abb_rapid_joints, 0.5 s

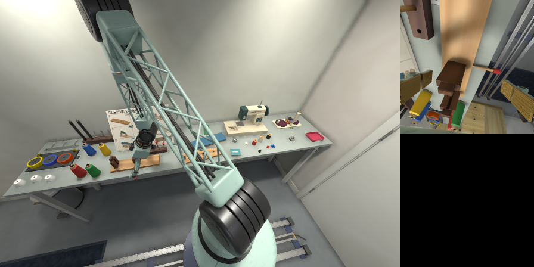R joints 11 51 132 -49 -34 -15, 700 20 56, 38 36 -85, -78 62 -9, 175. Torso joints 218. Base. Camera 30 145 850, 44 -56 -70, -79 -61 0
MoveAbsJ [10.7,51.4,132.4,-49.4,-34.1,-15.3], vmax, fine, tool0;
g_MoveTo 175.2;
Set_torso [217.9];
Set_base [0.0,0.0,0.0];

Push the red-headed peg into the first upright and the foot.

MoveAbsJ [12.0,52.2,131.1,-55.8,-32.1,-5.9], vmax, fine, tool0;
Set_base [0.0,-0.1,0.0];
